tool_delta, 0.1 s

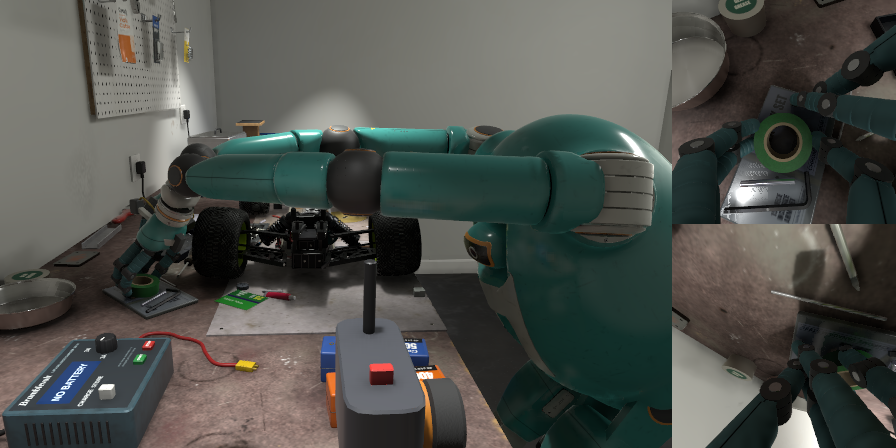R -394 322 922, -54 80 -27, 75 31 -58, 0, tips 0 23 143, 12 17 157, -12 23 158. L -353 332 863, -50 84 19, 45 6 89, 55, tips 0 37 145, 12 -34 147, -12 -37 147. Camera 1223, 0 26 97, 100 0 0

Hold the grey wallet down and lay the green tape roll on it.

R500501502500500500500t500515490i500494499m500490498 L500500500500500500504t500503500i500497500m500497500
